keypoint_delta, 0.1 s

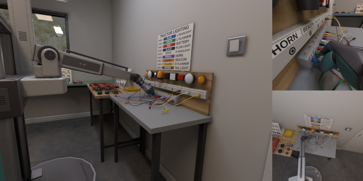R 171 247 1285, 57 78 26, 42 0 -91, 0, tips 11 37 121, 15 66 123, 7 32 70, -8 28 64, -17 30 56. Base. Camera 1074, 0 17 99, 100 -2 0

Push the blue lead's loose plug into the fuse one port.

R483480494499500501499500501t500499499i499501500m500500501r500500499l501500500 B500500500
